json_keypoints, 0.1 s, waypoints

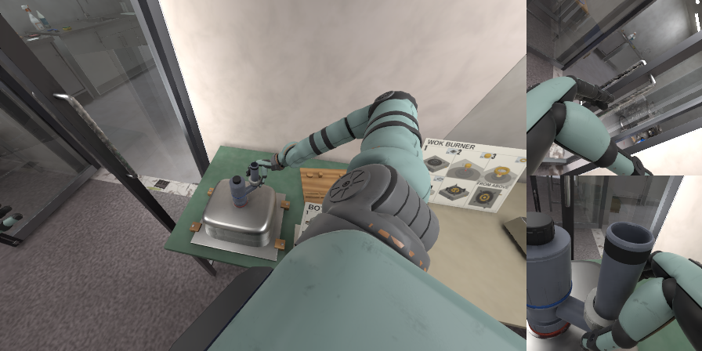R 392 -363 228, 5 54 -84, 100 -9 0, 62, tips 13 2 104, 18 76 105, 3 76 105. L 480 148 502, 43 -90 10, -88 -39 27, 81, tips 13 10 103, 18 -89 104, 3 -89 105. Base. Head -46 49. Camera 52 -58 784, 45 -47 -76, -72 -70 1
{"right": {"points": [385.7, -428.6, 328.1, 351.2, -359.8, 227.5, 432.4, -366.8, 227.8], "thumb": [12.8, 1.9, 104.1], "index": [18.2, 76.0, 105.4], "middle": [3.2, 76.1, 104.9]}, "left": {"points": [428.7, 256.1, 490.8, 435.9, 128.7, 515.9, 524.4, 168.0, 488.7], "thumb": [12.7, 10.3, 103.3], "index": [17.8, -89.0, 104.3], "middle": [3.4, -89.5, 105.3]}, "base": [0.0, 0.0, 0.000], "head": [-0.802, 0.853]}

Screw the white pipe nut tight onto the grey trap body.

{"right": {"points": [396.8, -429.9, 328.6, 349.5, -369.2, 227.9, 430.5, -360.3, 228.2], "thumb": [12.1, 2.0, 103.9], "index": [18.2, 76.5, 105.4], "middle": [3.9, 77.3, 104.9]}, "left": {"points": [428.0, 256.5, 490.8, 435.0, 129.0, 516.1, 523.6, 168.2, 489.0]}, "head": [-0.788, 0.846]}
